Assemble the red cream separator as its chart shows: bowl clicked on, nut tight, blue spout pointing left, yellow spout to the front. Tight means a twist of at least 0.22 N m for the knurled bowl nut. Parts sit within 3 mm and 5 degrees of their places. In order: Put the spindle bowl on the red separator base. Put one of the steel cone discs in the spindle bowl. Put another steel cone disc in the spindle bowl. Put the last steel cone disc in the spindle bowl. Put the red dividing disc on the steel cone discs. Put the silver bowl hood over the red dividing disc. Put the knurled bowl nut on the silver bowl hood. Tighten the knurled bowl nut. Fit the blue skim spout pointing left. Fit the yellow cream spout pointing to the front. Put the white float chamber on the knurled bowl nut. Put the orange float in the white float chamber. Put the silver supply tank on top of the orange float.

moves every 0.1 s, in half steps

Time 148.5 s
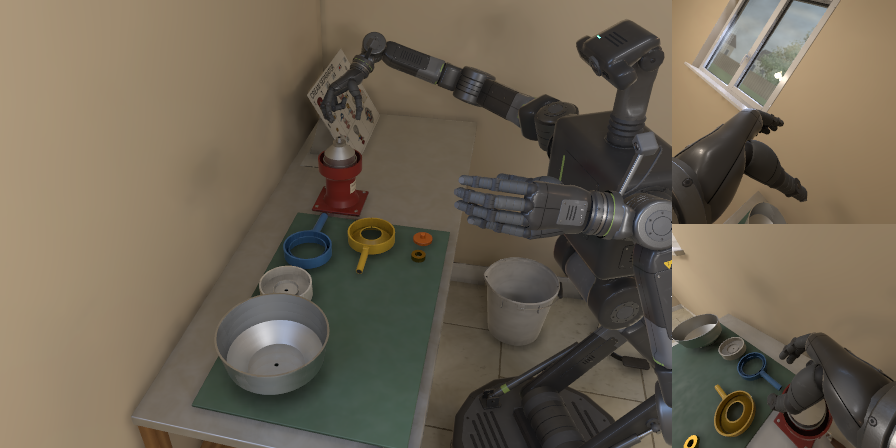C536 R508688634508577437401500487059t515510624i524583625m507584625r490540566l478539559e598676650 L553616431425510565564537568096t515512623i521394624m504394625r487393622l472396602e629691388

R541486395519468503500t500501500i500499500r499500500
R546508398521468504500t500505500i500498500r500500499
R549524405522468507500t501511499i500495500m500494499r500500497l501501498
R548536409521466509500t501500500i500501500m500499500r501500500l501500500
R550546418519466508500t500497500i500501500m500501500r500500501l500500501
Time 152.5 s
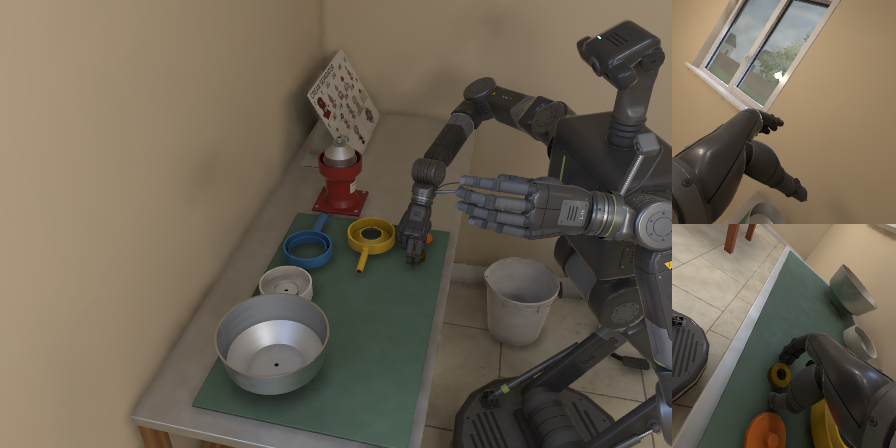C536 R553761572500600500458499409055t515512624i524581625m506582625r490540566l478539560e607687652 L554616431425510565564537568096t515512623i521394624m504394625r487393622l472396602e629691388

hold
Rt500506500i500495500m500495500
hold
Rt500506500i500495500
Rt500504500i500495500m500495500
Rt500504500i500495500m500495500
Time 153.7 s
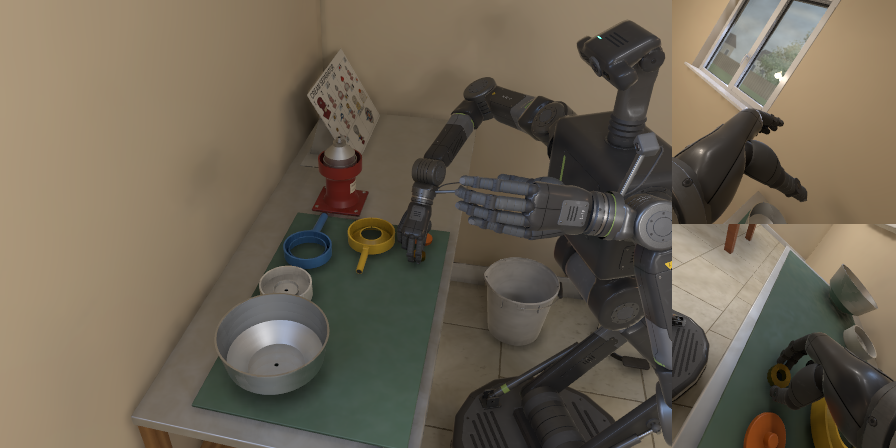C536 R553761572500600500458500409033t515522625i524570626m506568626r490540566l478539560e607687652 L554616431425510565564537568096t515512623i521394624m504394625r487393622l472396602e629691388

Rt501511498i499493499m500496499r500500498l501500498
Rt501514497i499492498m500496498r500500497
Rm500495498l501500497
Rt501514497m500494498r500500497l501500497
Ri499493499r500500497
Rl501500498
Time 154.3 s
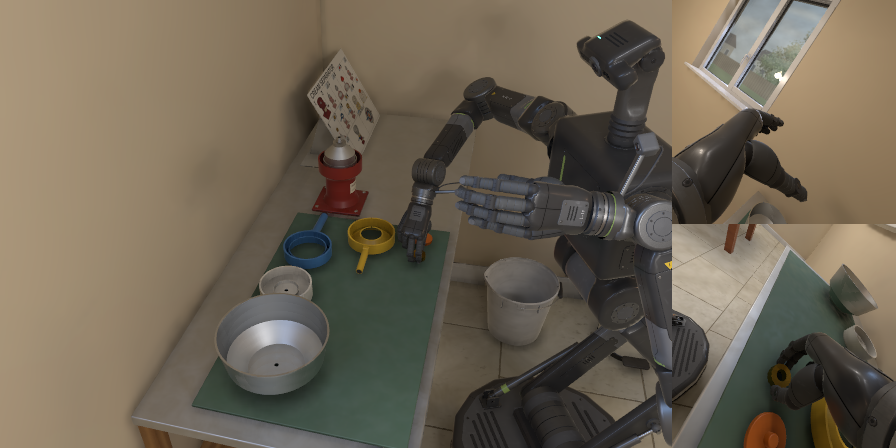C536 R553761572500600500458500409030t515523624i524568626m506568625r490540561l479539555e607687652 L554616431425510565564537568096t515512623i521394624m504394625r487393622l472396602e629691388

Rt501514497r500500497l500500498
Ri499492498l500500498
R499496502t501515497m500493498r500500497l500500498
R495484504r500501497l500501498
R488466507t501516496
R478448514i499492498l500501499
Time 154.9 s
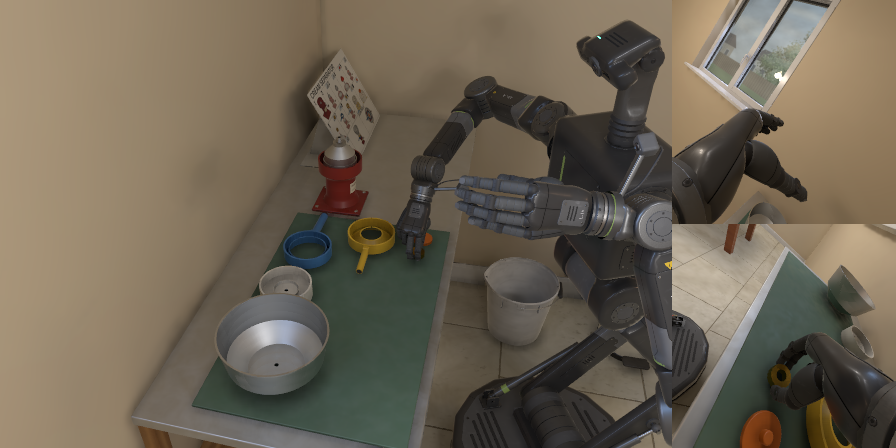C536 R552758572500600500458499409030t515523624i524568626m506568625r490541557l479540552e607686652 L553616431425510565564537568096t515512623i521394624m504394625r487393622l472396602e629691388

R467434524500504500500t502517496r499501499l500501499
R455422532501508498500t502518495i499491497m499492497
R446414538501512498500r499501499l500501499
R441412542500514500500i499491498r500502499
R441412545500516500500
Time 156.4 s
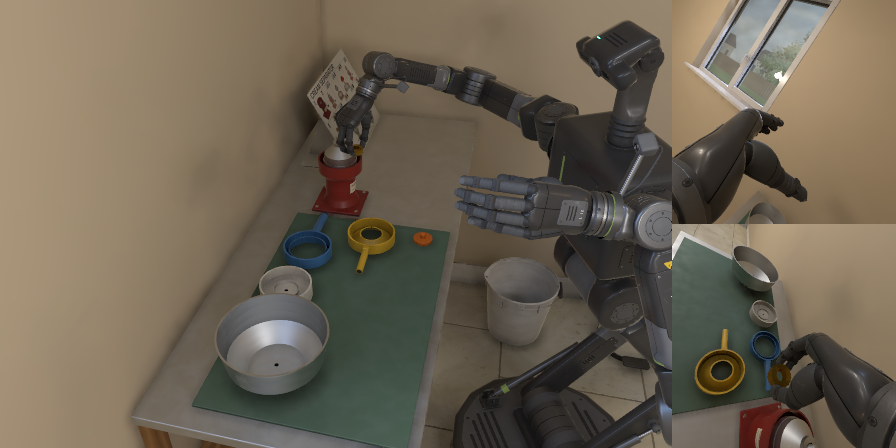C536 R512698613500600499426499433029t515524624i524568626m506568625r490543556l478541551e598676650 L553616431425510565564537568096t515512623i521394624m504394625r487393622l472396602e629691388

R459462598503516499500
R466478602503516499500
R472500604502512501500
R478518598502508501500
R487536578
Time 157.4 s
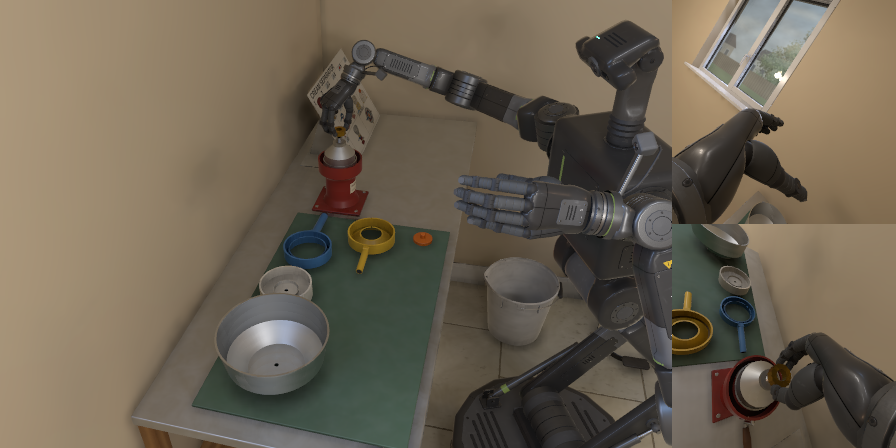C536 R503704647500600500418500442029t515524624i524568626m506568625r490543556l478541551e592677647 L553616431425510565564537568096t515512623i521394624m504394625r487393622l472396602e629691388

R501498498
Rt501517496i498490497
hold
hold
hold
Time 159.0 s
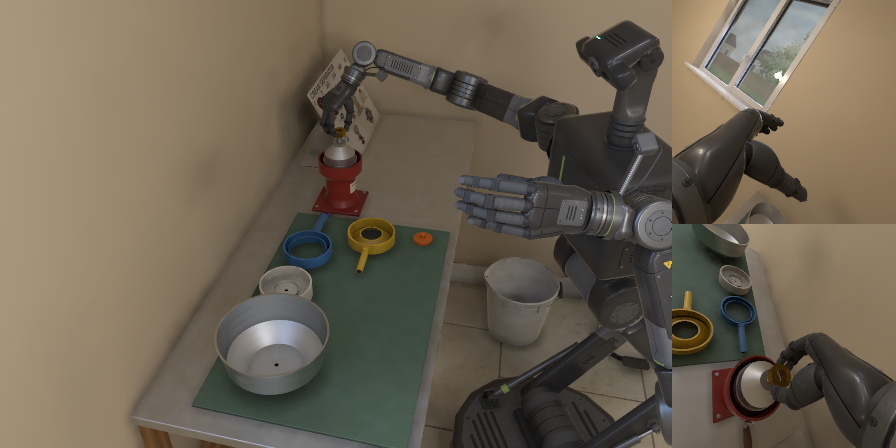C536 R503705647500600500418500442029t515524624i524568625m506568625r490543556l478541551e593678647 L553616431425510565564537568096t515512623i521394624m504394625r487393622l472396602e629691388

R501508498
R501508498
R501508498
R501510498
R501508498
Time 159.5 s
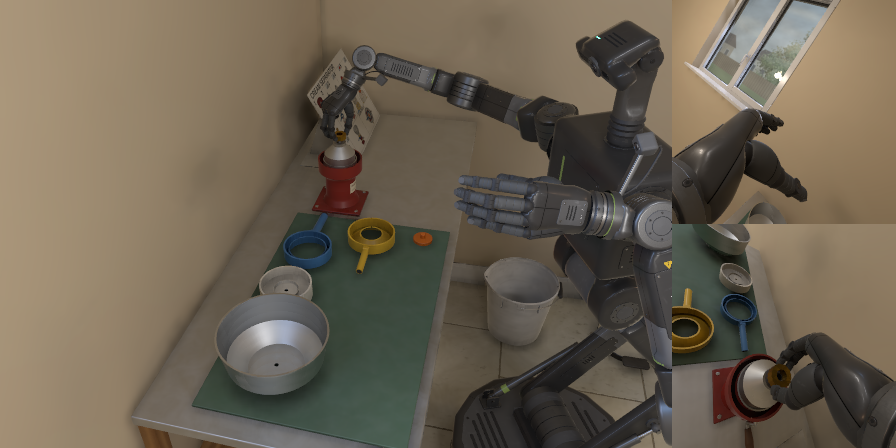C536 R503708647500600500418500442029t515524624i524568625m506568625r490543556l478541551e593678647 L553616431425510565564537568096t515512623i521394624m504394625r487393622l472396602e629691388

R501506498
hold
hold
hold
R501498498500538500500e534490518
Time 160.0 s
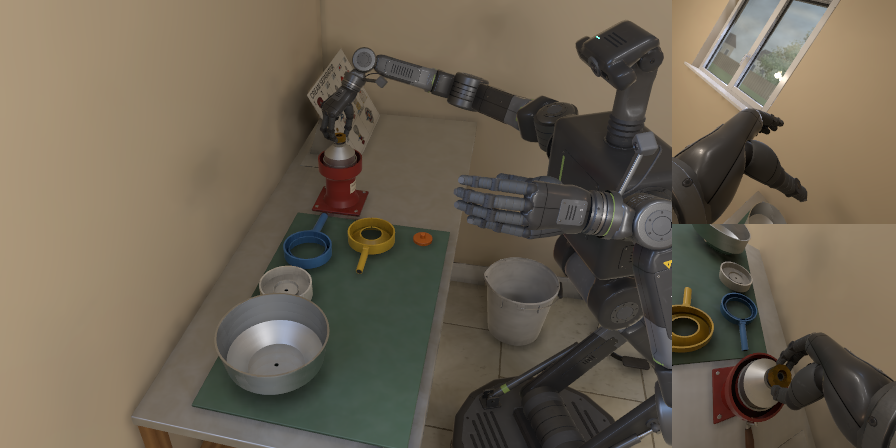C536 R503709647500600500418500442029t514524624i524567625m505568625r490543556l478541551e594679647 L553616431425510565564537568096t515512623i521394624m504394625r487393622l472396602e629691388

R501498498500578500500
R504498498499598502500
R503498499499598502500
R501498498500600500500
R501498498500604500500
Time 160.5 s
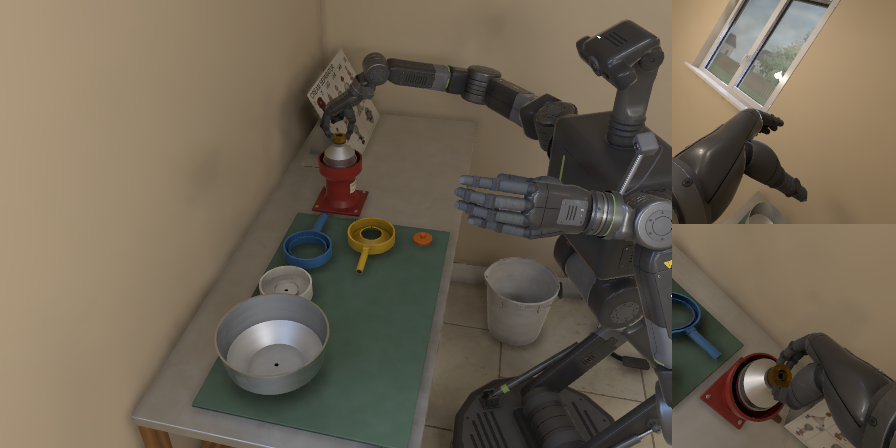C536 R503709647500600500401500517029t514524624i524568625m505569625r490543556l478541551e603676652 L553616431425510565564537568096t515512623i521394624m504394625r487393622l472396602e629691388

R501498498500606500500
R501498498500610500500t504517496m501491497
R502498497501596498500t502510498i499494499m501494499e436508467
R502498497501556498500t500502500i500499500m500499500
R502498497501520498500t499499500i500501500m499501500
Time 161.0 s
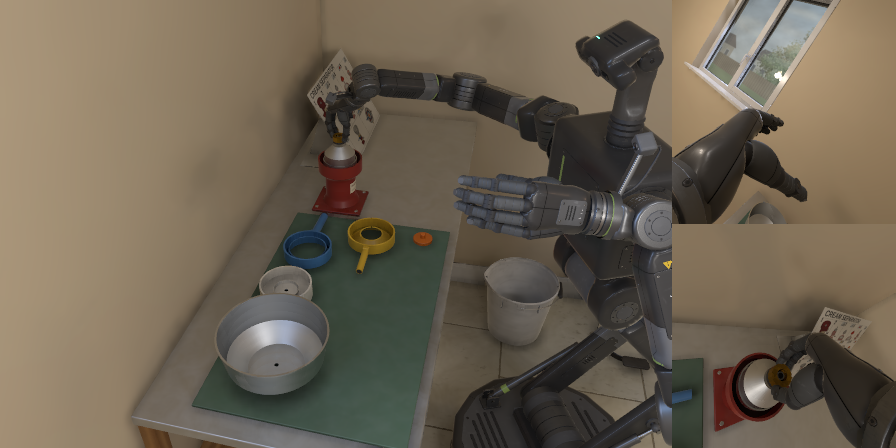C536 R503709647499600500444500583030t514524624i524568625m506569625r490543556l478541551e592678647 L553616431425510565564536568096t515512623i521394624m504394625r487393622l472396602e629691388

Rt500498500i500501500m499501500
Rt500498500i500502500m500502500
R503498499t500497500i499502500m500502500
Rt500493500i499508500m500507500r500498502l500499501
Rt501490500i499513500m500511500r500499504l500499503
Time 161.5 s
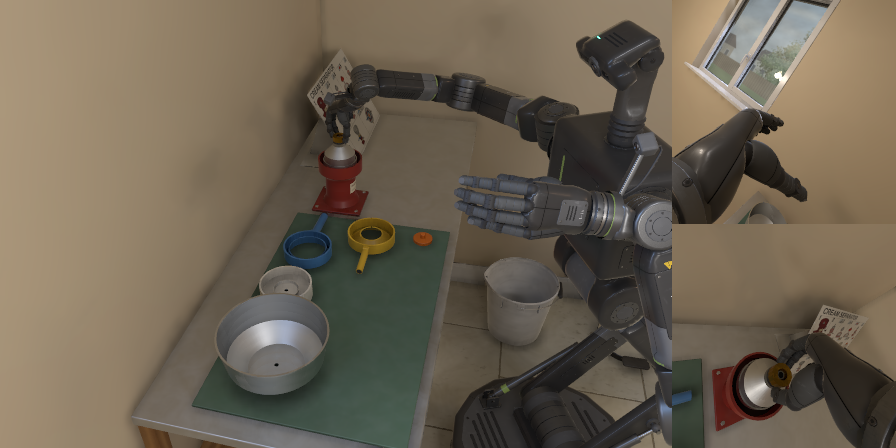C536 R503709647500600500445500584038t513520624i524573626m505573626r490543556l478541551e592678646 L553616431425510565564537568096t515512623i521394624m504394625r487393622l472396602e629691388

Rm501508500r500498507l501497504
Ri500505500l501499506
Rt501499500r500500504l500500504
Ri500498500r500500502l500500503
R500498500500484500500r500500502l500500502
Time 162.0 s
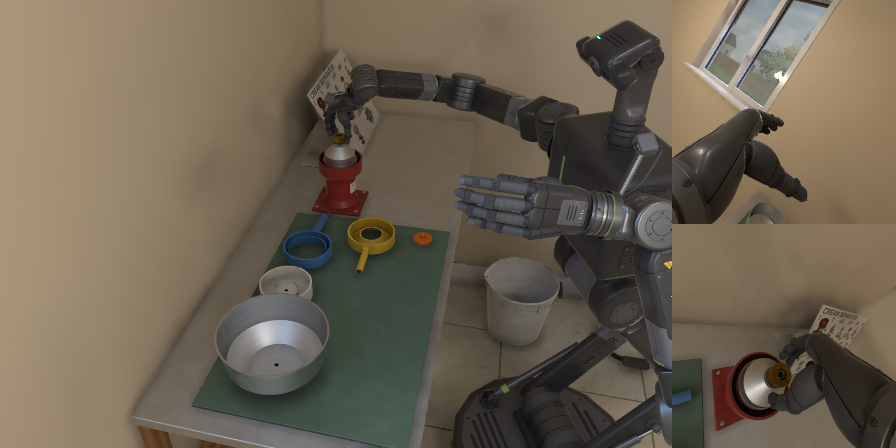C536 R503709647500600500445500584055t515512624i524582626m506581626r490541564l478540557e592678646 L553616431425510565564537568096t515512623i521394624m504394625r487393622l472396602e629691388

R500500500500442500500
R502498501500406500500r500500502l501500502
R504496501500392500500r500499501
R503496499499394502500
R500496500499398502500
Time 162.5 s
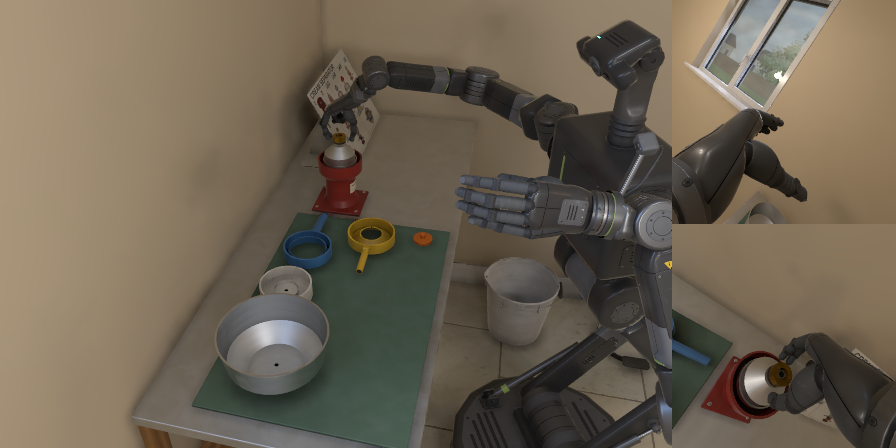C536 R504709647501600500403501525054t515512624i524581626m506581626r490540566l479539560e603676652 L554616431425510565564537568096t515512623i521394624m504394625r487393622l472396602e629691388

R497496501499400502500
R498498499499400502500
R498498499499402502500
R499498497499426502500
R499498497499462502500
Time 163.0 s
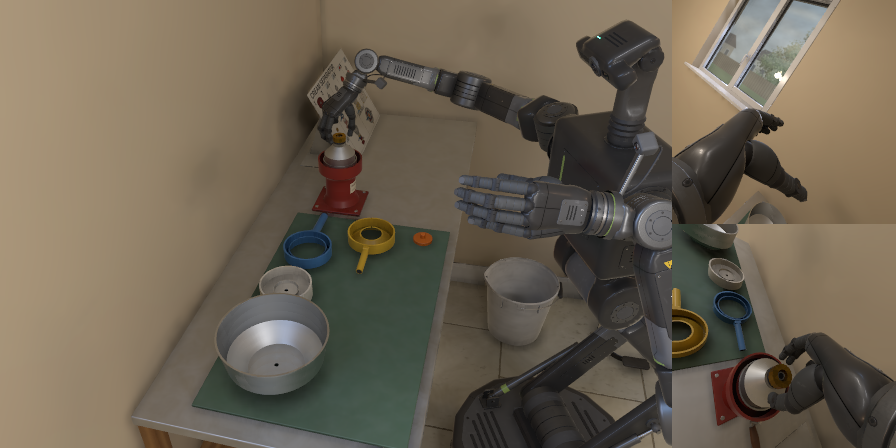C536 R503709647500600500416500445054t515512624i524581626m506581626r490540566l479539560e595679648 L553616431425510565564537568096t515512623i521394624m504394625r487393622l472396602e629691388

hold
R503496499
hold
hold
hold
R500500500
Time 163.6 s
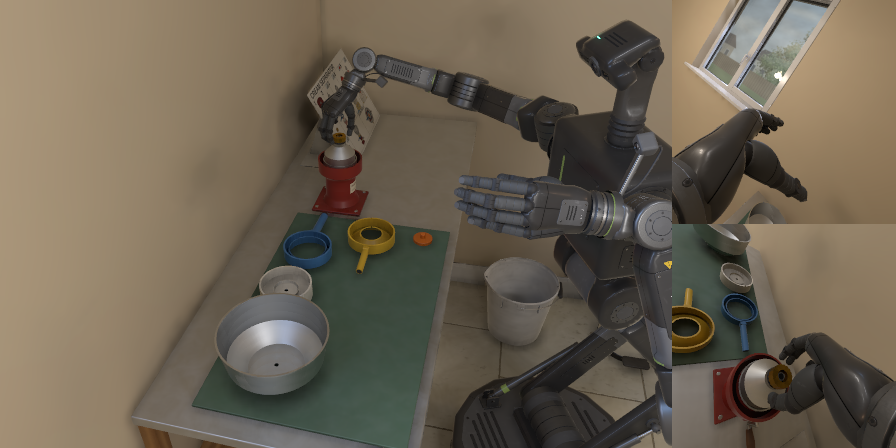C536 R503709647500600500419500442054t515512624i524581626m506581626r490540566l479539560e594679647 L553616431425510565564537568096t515512623i521394624m504394625r487393622l472396602e629691388

hold
R500498500
R500498500
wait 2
R509498504
R518496509
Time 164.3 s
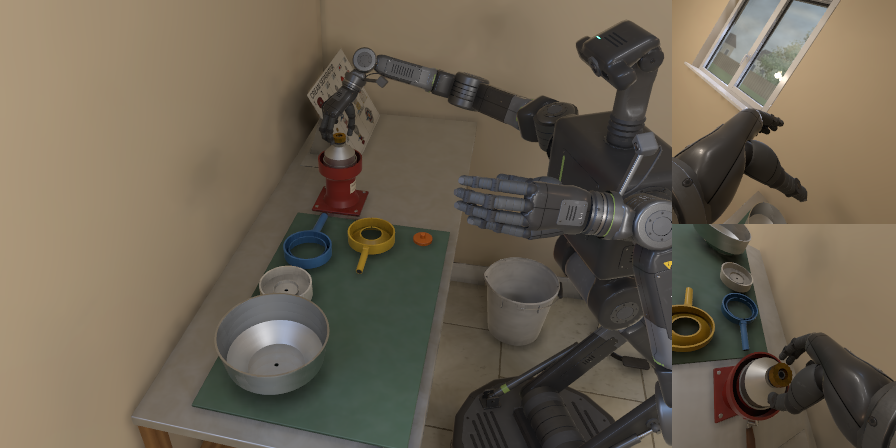C536 R504709648500600500418500442054t515512624i524581626m506581626r490540566l479539560e594679648 L553616431425510565564536568096t515512623i521394624m504394625r487393622l472396602e629691388

R520496513
R514498512
R503498517
R495498526
R492500533m500497499e485492490
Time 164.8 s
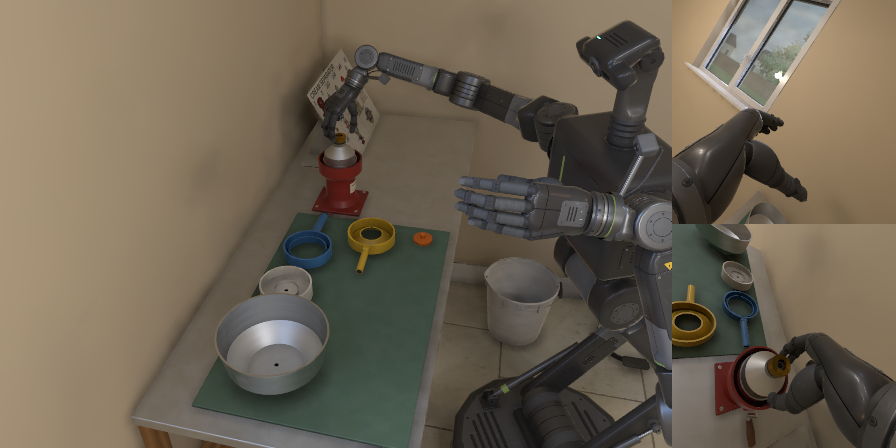C536 R505709652500600499419500442057t515512624i525587626m507582626r490540566l479539560e595678648 L553616431425510565564536568096t515512623i521394624m504394625r487393622l472396602e629691388

R497500534i499494500
R505498532i498492500
R514500526i499490499
R521500519i499488499
R527498510i500487499
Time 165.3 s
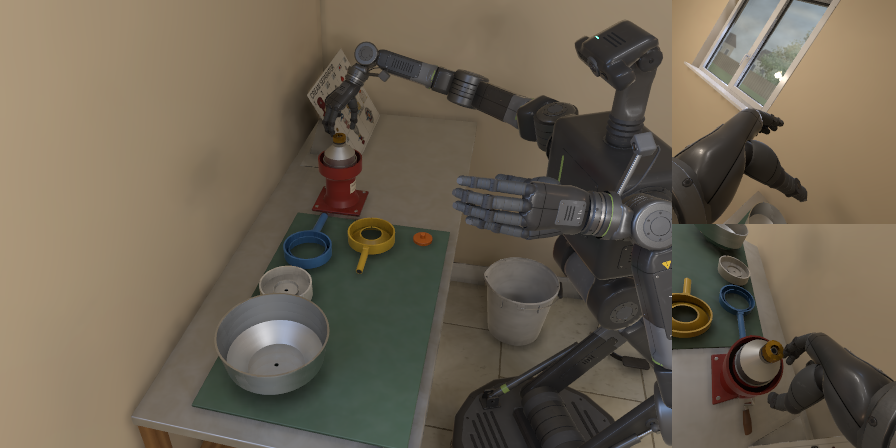C536 R506710658500600500418500443055t515512624i522583625m507581625r490540566l479539560e594677648 L553616431425510565564536568096t515512623i521394624m504394625r487393622l472396602e629691388

R532498499i501488500
R534496489
R532496478i502497500
R526498472i503502501
R521500468i503505501
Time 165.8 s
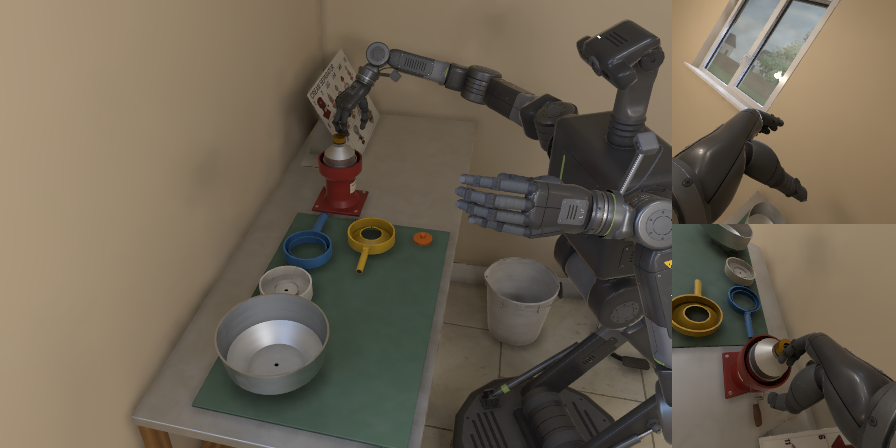C536 R514709656500600500418500443049t515512624i523575625m505577624r490540566l479539560e603676652 L554616431425510565564537568096t515512623i521394624m504394625r487393622l472396602e629691388

R517502463i502506501m501503501
R510502459i500505500m502507502
R503502459i499504500m502510503
R493504464m502513503
R485506471m502514503
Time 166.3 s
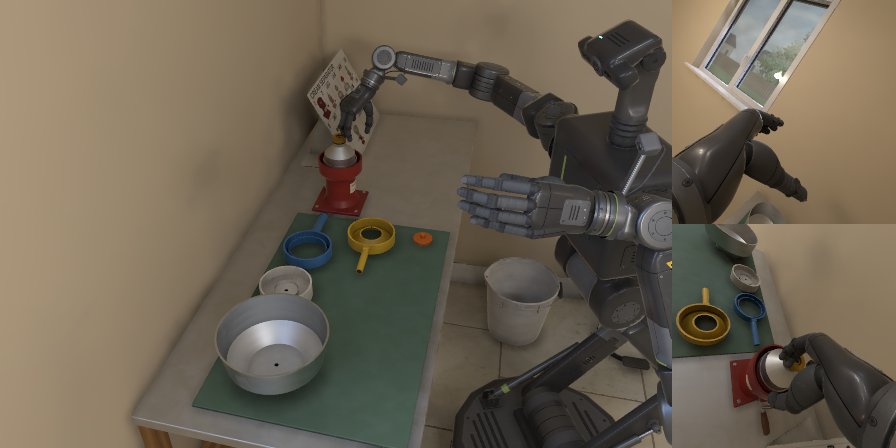C536 R516709648499600500418499442051t515513624i524581626m507575624r490540566l479539560e608675654 L554616431425510565564537568096t515512623i521394624m504394625r487393622l472396602e629691388

R478506478m501515502
R473506487m500513501
R472502498m499507500
R471500507m498503500
R474498514m499496500
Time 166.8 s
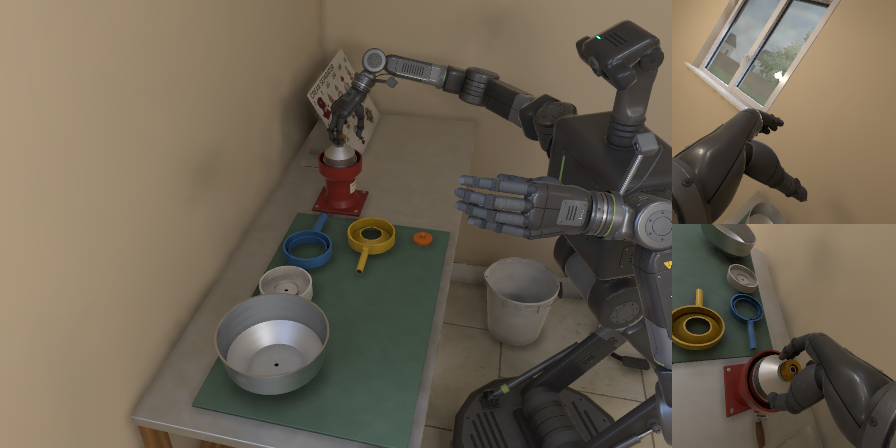C536 R509710647500600499419500442058t515512624i524581626m507590626r490540566l479539560e602677652 L553616431425510565564537568096t515512623i521394624m504394625r487393622l472396602e629691388

R476498518m499493499
R480498523m499492499
R484498528m499492499
R488498533m499493499
R494500534i499496500
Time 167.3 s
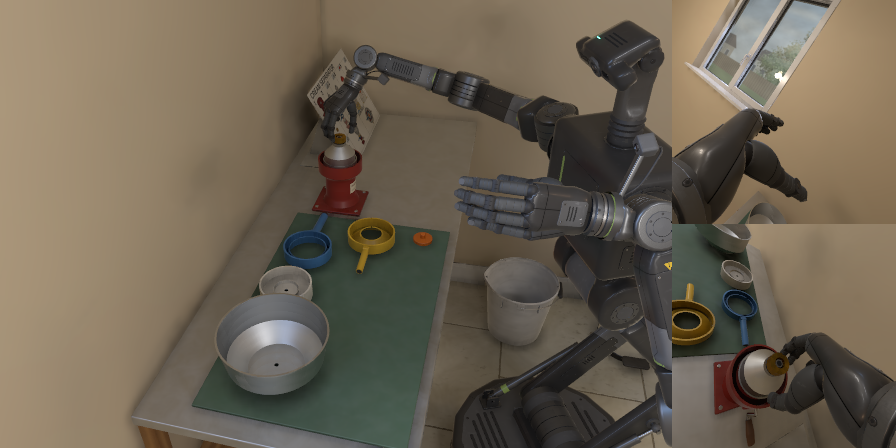C536 R504710653500600499419500442057t515512624i525587625m506580625r490540566l479539560e594678648 L553616431425510565564536568096t515512623i521394624m504394625r487393622l472396602e629691388

R503500531i498493500m500499500
R513498528i499491500m500502501
R519498522i499489500
R524498514i500488499
R531498504i501487499
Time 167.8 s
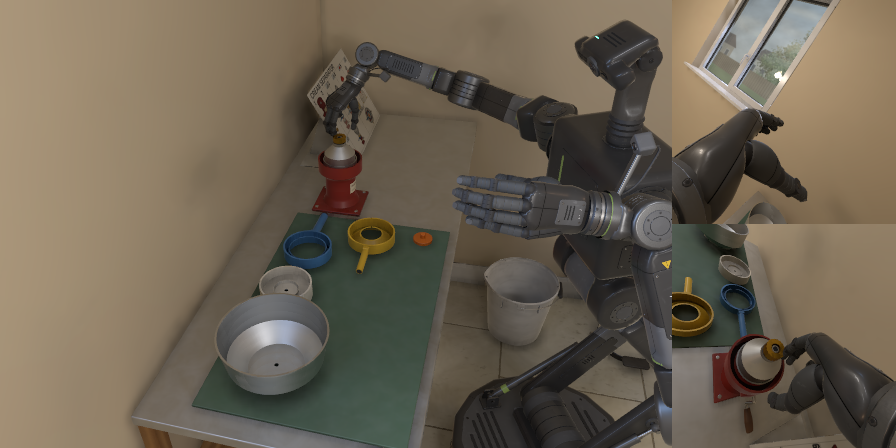C536 R507710659500600500418500443055t515512624i521582625m506581626r490540566l479539560e594678648 L553616431425510565564536568096t515512623i521394624m504394625r487393622l472396602e629691388

R533498493
R534498482i502494500
R530498472i502499501
R524498468i502503501
R519500464i503505501
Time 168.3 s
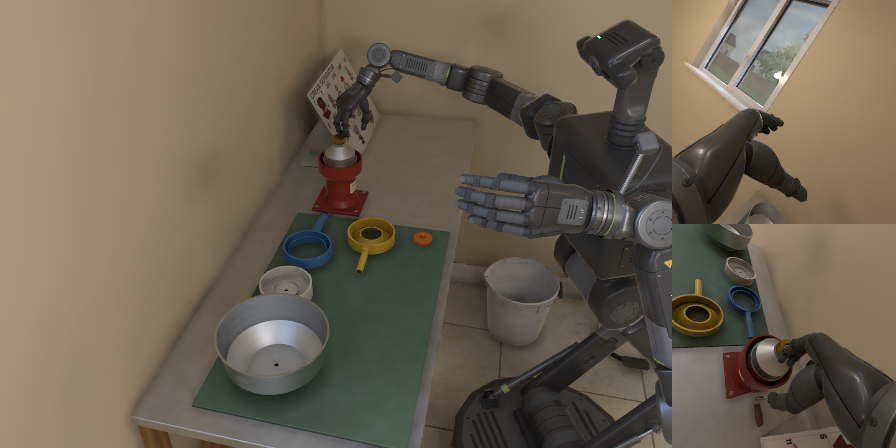C536 R514710656499600500418499443049t515513624i524575625m504576625r490540566l479539560e604677653 L554616431425510565564537568096t515512623i521394624m504394625r487393622l472396602e629691388

R513502458i501506500m502504500
R507504457i500505500m502508501
R499504458m502512501
R490506465m503514502
R481506475m503516502
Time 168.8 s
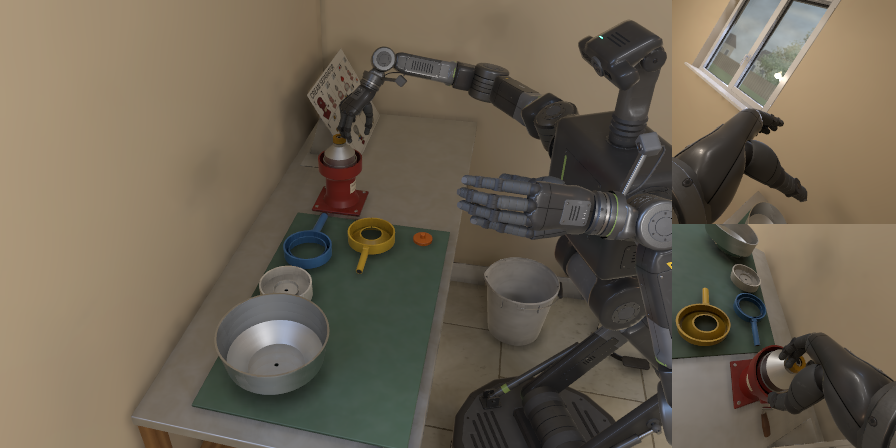C536 R516709647499600500418499442051t515513624i524581625m507576624r490540566l479539560e608676654 L554616431425510565564537568096t515512623i521394624m504394625r487393622l472396602e629691388

R475506483m502516502
R473504494m500513501
R473500501
R475498509m499502501
R476498515m498493500
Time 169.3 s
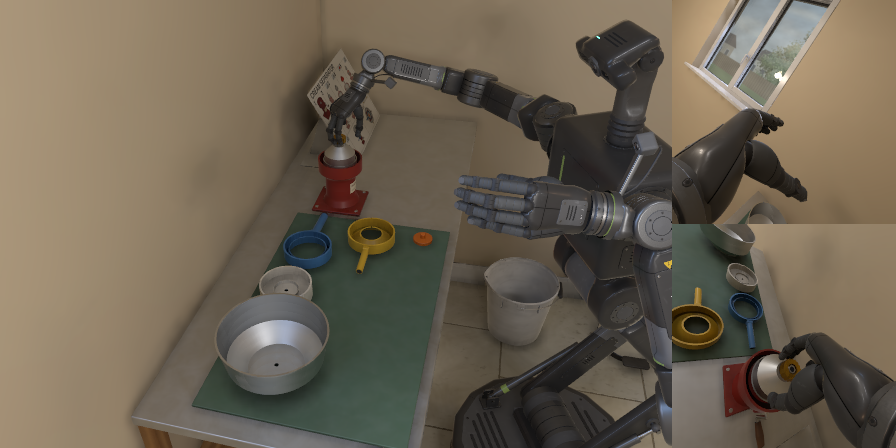C536 R509710647500600499419500442059t515512624i524581625m508591626r490540566l479539560e601678651 L553616431425510565564537568096t515512623i521394624m504394625r487393622l472396602e629691388

R477498521m498491500
R481498526m498490499e473494487
R487500530i499499500m499492499e476496489
R494500534m500494499e485498490
R501500534i498494500m500499500e487498494
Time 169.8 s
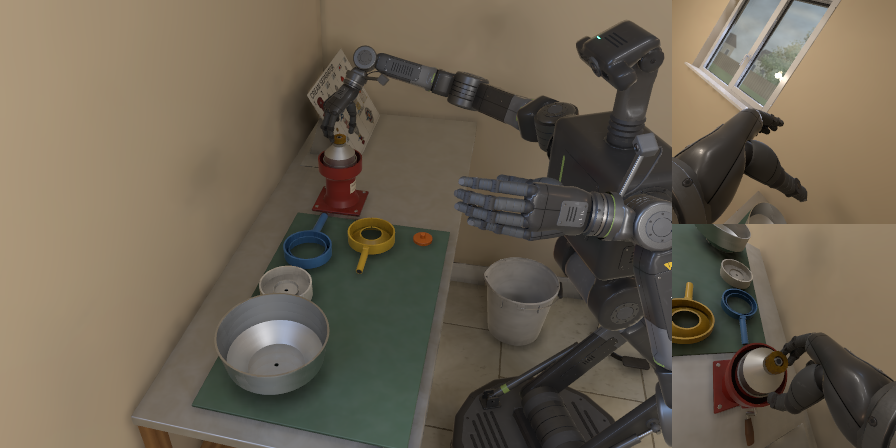C536 R504710654500600499419499442056t515512624i525588625m506579625r490540566l479539560e594678648 L553616431425510565564536568096t515512623i521394624m504394625r487393622l472396602e629691388

R508500532i498492500m500502500e498494499
R515500524i498490500
R522498517i499488500
R529498507i500488500
R533498500i501489500
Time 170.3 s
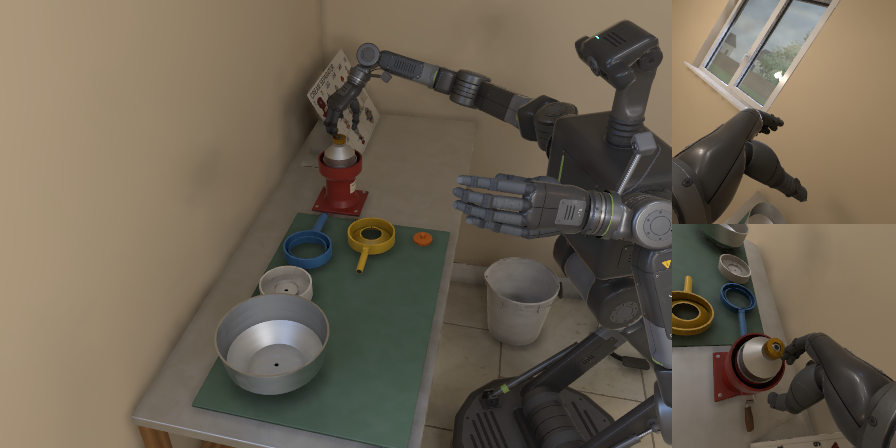C536 R508711659500600500418499443054t515512624i520580625m506581625r490540566l479539560e596677649 L553616431425510565564537568096t515512623i521394624m504394625r487393622l472396602e629691388

R534498499i502491499
R534498499i502497500
R537498484i502500500
R541498467i501506501
R533498447i501506500
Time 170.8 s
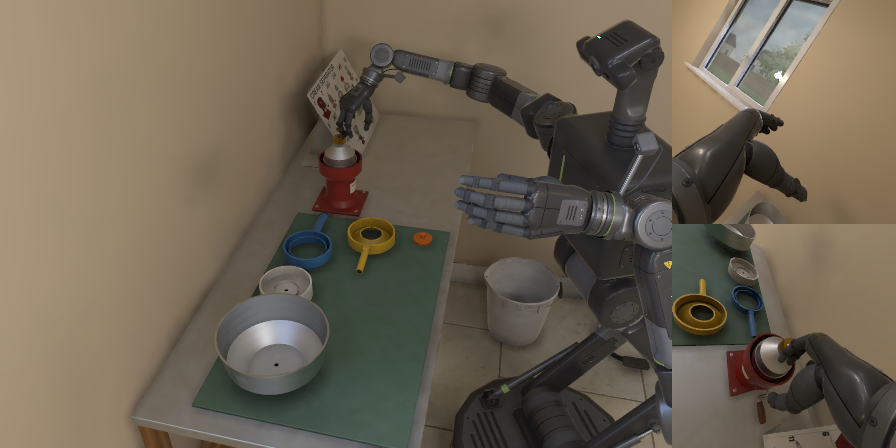C536 R517710656499600500418500443051t515513624i523577625m505580625r490540566l479539560e607675654 L553616431425510565564537568096t515512623i521394624m504394625r487393622l472396602e629691388

R518502437i501506500m502501501
R493502438i500503500
R472502448m502504501
R454498467500500500500m500501500
R444498487
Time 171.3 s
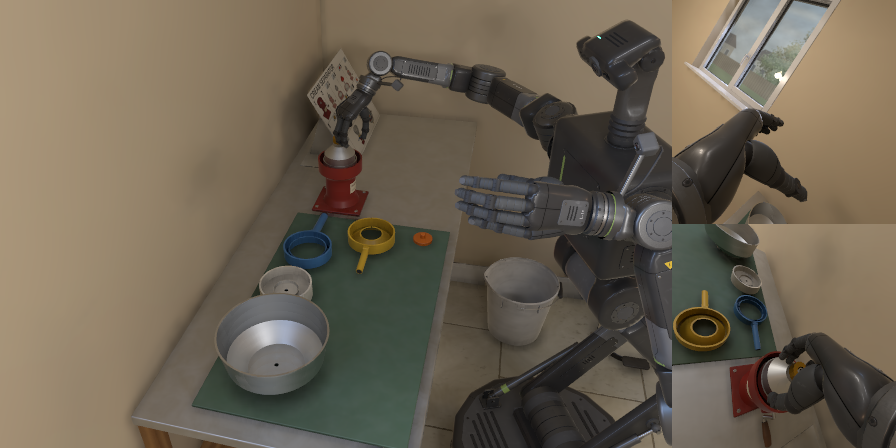C536 R512710644500600500418500442054t515513624i524581625m507582625r490540566l479539560e607676653 L553616431425510565564536568096t515512623i521394624m504394625r487393622l472396602e629691388

R443498510
R447498525
R467498521
hold
hold
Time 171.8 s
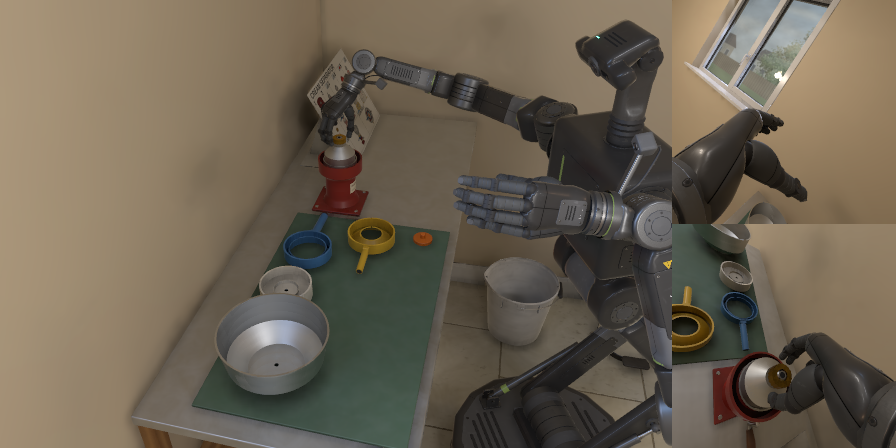C536 R503711647500600500418500442054t515513624i523581625m507582625r490540566l479539560e594679648 L553616431425510565564537568096t515512623i521394624m504394625r487393622l472396602e629691388

hold
hold
Rt500503500i500497500m500497500
Rt500505500i500495500m500495500
Rm500495500
Rt500504500i500495500m500495500
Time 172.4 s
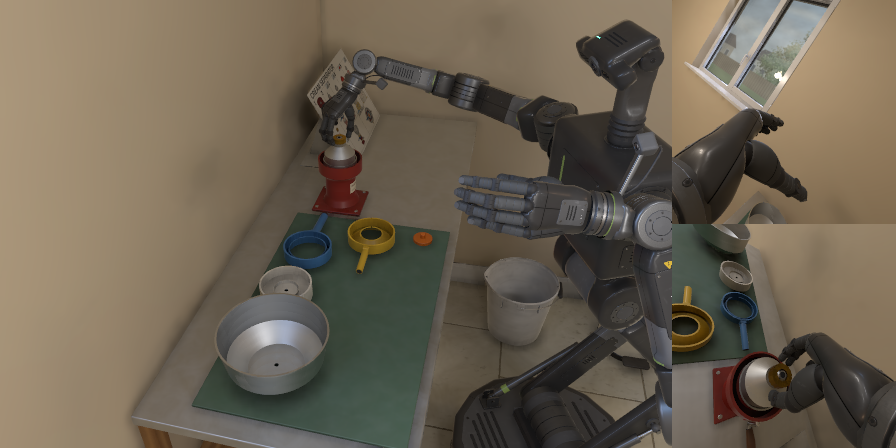C536 R503711647500600500418500442047t515516625i523577625m507578625r490540566l479539560e594679648 L553616431425510565564537568096t515512623i521394624m504394625r487393622l472396602e629691388

Rt500504500i500495500m500495500
Rt500504500i500495500m500495500
Rt500504500i500495500m500495500
Rt500504500i500495500m500495500
Rt500504500i500495500m500495500
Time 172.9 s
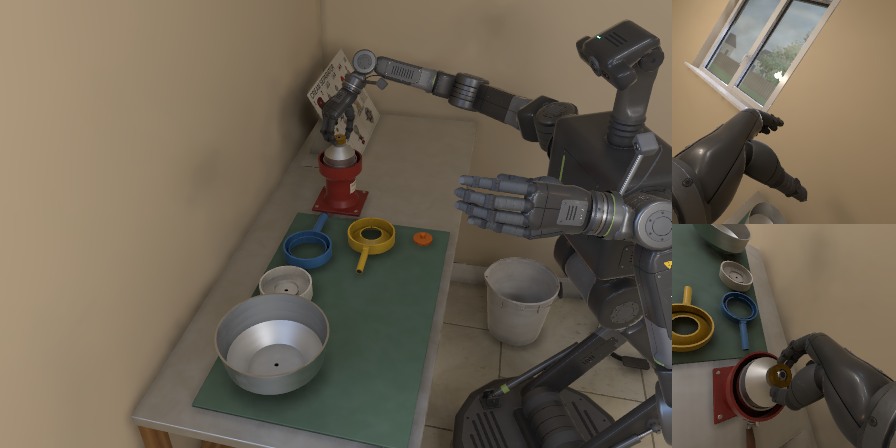C536 R503711647500600500418500442033t515522625i524570626m506570626r490540566l479539560e594679648 L553616431425510565564537568096t515512623i521394624m504394625r487393622l472396602e629691388

Rt500505500i500495500m500497500
Rt500506499i500497499m500497499l500500499
Rt501519495i499491497m499491496r500501498l500500498
Rt502530490i498485496m499485494r500500497l500500497
Rt503533488i498483495m499484493r500500497
R501496498500504500500t503533488i498482495m500483494r500500497l501500497
R500496500500522500500t502530489i498484495m500484494r500500497
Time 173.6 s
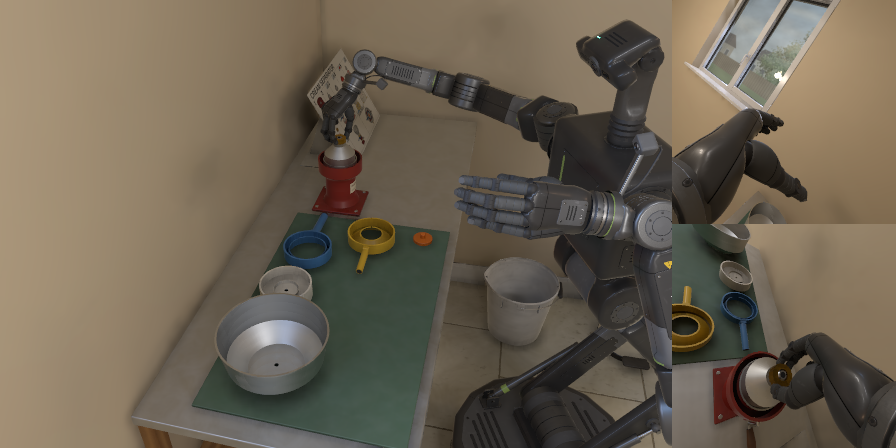C536 R503711647500600500418500443028t516525624i524567625m506569625r490540562l479539557e595679648 L553616431425510565564537568096t515512623i521394624m504394625r487393622l472396602e629691388

R500498500500544500500t501523493i498487497m500487496r500500497l501501498
R501498498500556500500i498488497r500500497l500500498
R501498498500558500500t502527491i498486496m499486495l500500498
R500498500500560500500t503529490m499484494r500501497l500500498
R502498501500560500500l500501498
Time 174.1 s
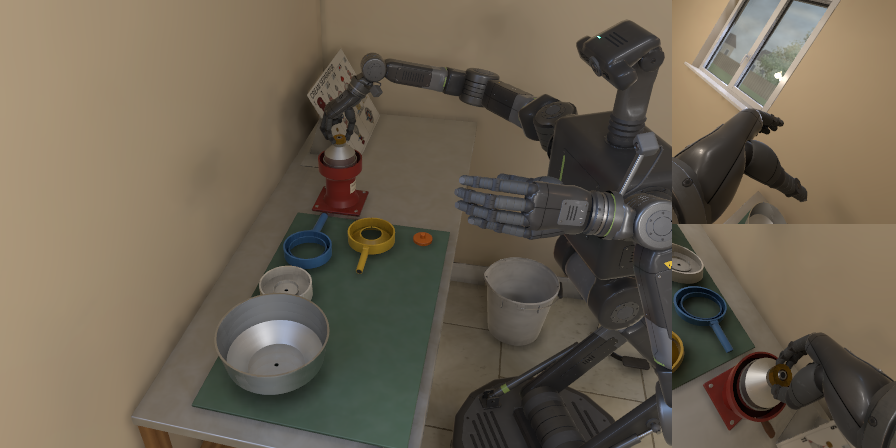C536 R503711647500600500401500486028t514525624i525567626m506569626r490540559l479539553e603678652 L553616431425510565564537568096t515512623i521394624m504394625r487393622l472396602e629691388

R502498501500558500500t504529490i497486495
R502498501500558500500t504530489i497485495r499501499l500501499
R502496501500558500500t504532488i497484495m499483493l500501499
R502496501500560500500t504533487i497483494r499501499
R502496501500560500500r500501499l500501499e475500491
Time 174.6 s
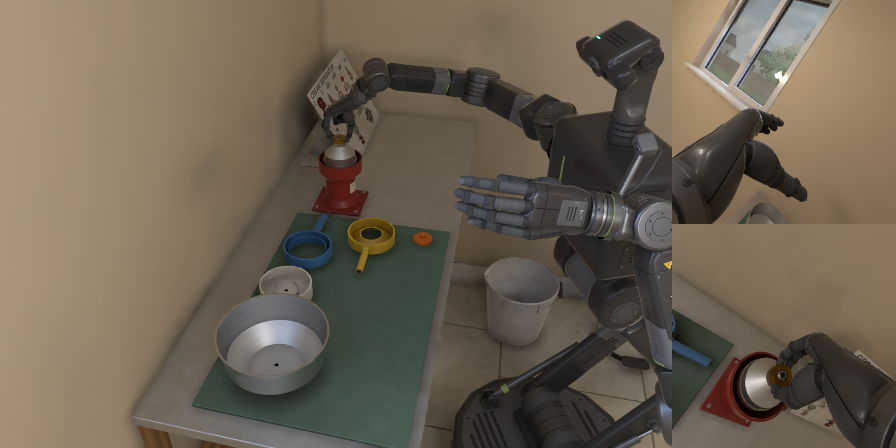C536 R503711647499600500407499537028t515525624i524567625m506569625r490542557l478541551e603678652 L553616431425510565564536568096t515512623i521394624m504394625r487393622l472396602e629691388

R502496501500560500500m499482492r500502499
R503496502501560498500
R503496502501556498500t507533488
R503496502500544500500
R505496503500530500500
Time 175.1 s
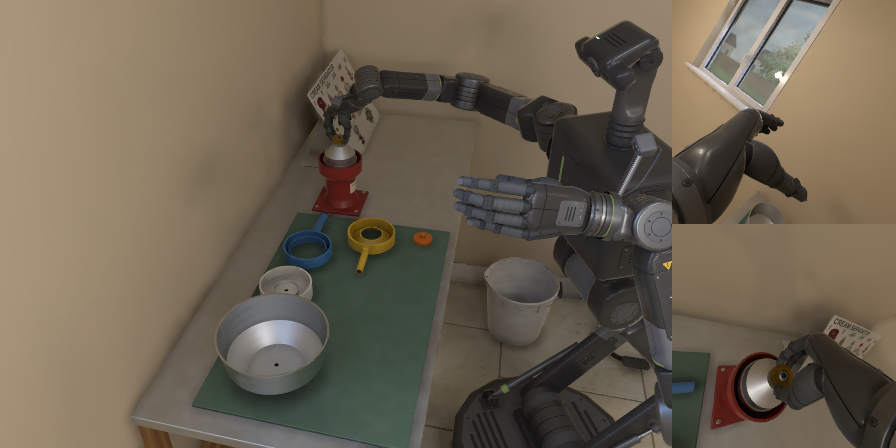C536 R502711647499600500434499575027t510526624i524566625m506569625r490543556l478542551e595679648 L553616431425510565564536568096t515512623i521394624m504394625r487393622l472396602e629691388

R507496504498524499500t512533487
R504496501500494500500
hold
Rt514533487m499481492
hold
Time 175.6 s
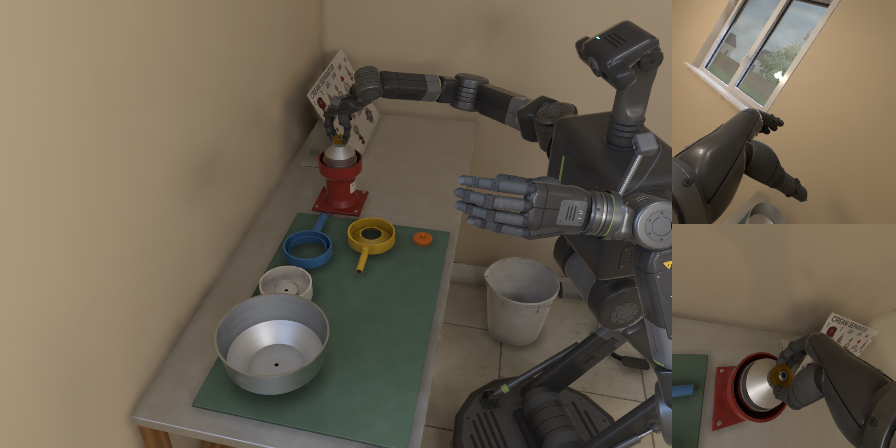C536 R503711647499600501435499576027t512526624i524566625m506569625r490543556l478542551e595679648 L553616431425510565564537568096t515512623i521394624m504394625r487393622l472396602e629691388

hold
Rt511527491i497489496m499485494
Rt508514498i499505500m500493498r500498503l500500501
Rt505485503i500532498m500519499r499499527l502495512
Rt504453494i499555488m499540494r496529555l501504539
Rt500444486i499556482m499557484r494575551l496542552
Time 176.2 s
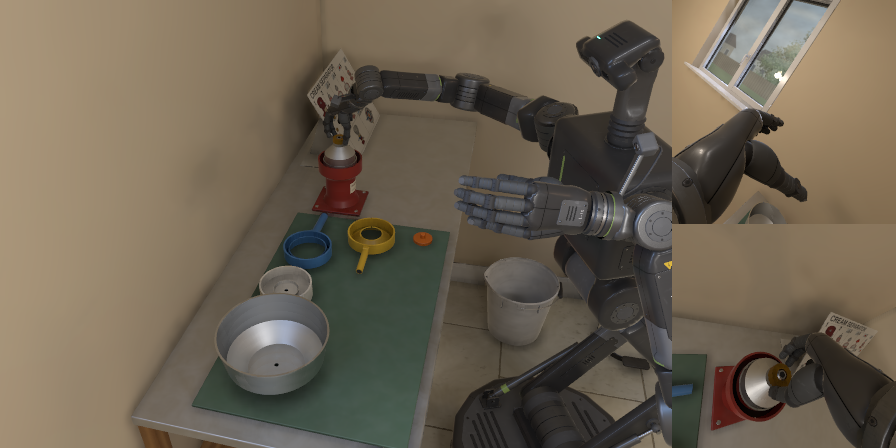C536 R503710647499600501435499576063t517512627i524595624m506585625r489541583l479536565e595679648 L553616431425510565564537568096t515512623i521394624m504394625r487393622l472396602e629691388

Rt499455483i497535483m498544484r498583526l491585524
Rt497477485r501558498l491580496
Rt499491492m499508494r503522492
Rr501512493
R498502492500498500500t500498498m500501499l500504495
